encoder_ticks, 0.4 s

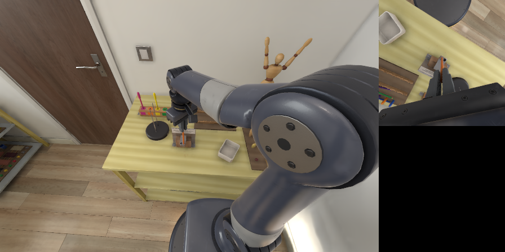R joints -33 16 90 0 74 166, 385 211 211, 1 1 -100, -72 69 0, 6. Torso joints 441. Base. Head 4 50. Camera 17 159 662, 64 4 -76, 7 -100 0
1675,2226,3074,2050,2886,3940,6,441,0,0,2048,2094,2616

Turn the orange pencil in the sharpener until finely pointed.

1676,2230,3073,2053,2890,3945,21,441,0,0,2048,2094,2614
